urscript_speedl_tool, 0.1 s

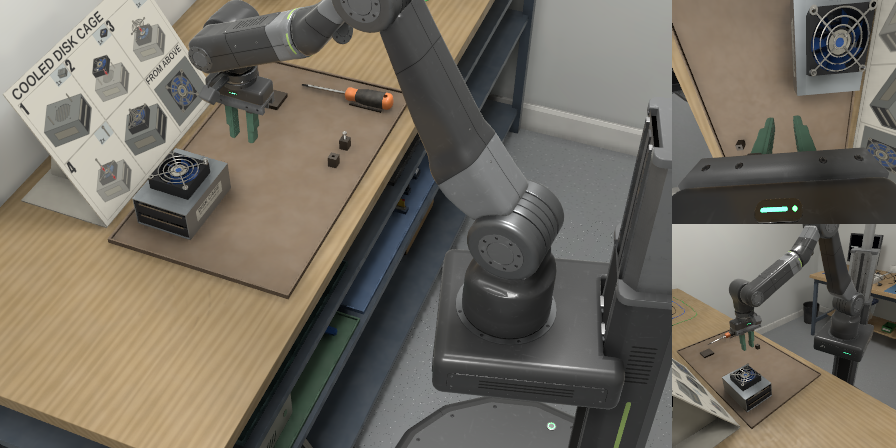R -204 1186 1436, -2 100 1, -91 -2 41, 26. Base. Camera 1317, -2 70 71, 100 3 0

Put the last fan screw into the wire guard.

speedl(in_tool([-0.206, -0.157, 0.072, 0.04, 0.01, 0.01]), a=5)
rq_move(194)
set_base([0.000, 0.000, 0.00])
